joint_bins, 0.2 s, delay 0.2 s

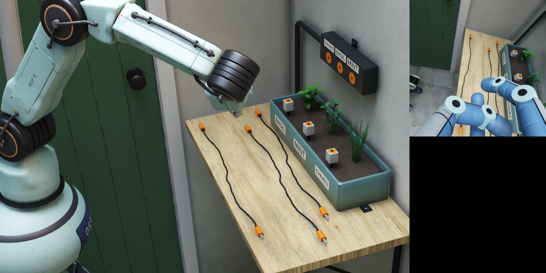R joints 31 24 79 47 103 -28, 461 -78 355, -2 80 -60, 99 -6 -11, 22, tips 0 29 102, 12 7 147, -12 7 147. Torso joints 291. Camera 403 -1213 985, 0 84 -54, 99 -6 -8

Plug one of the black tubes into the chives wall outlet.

114 142 102 95 130 113 39 128 128 128 128 128 128 128 128 128 128
